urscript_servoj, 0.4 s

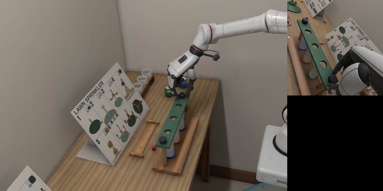R joints 17 -1 113 22 61 -93, 558 -22 177, 0 -1 -100, 77 64 0, 16, tips 21 40 176, 23 93 178, 8 62 106, -14 57 94, -30 55 84. Torso joints 431. Base. Camera 147 1163 1046, 38 -73 -57, -91 -40 -9
servoj([0.2910, -0.0254, 1.9780, 0.3914, 1.0688, -1.6234])
rq_move(224)
set_thumb([0.021, 0.040, 0.176])
set_index([0.023, 0.093, 0.178])
set_middle([0.008, 0.062, 0.106])
set_ring([-0.014, 0.057, 0.094])
set_little([-0.030, 0.055, 0.084])
set_torso([0.431])
set_base([0.000, 0.000, 0.0000])

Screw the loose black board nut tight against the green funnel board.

servoj([0.2928, -0.0246, 1.9764, 0.3918, 1.0707, -1.6255])
rq_move(239)
set_thumb([0.022, 0.046, 0.177])
set_index([0.024, 0.087, 0.178])
set_middle([0.007, 0.062, 0.106])
set_ring([-0.014, 0.057, 0.093])
set_little([-0.030, 0.056, 0.084])
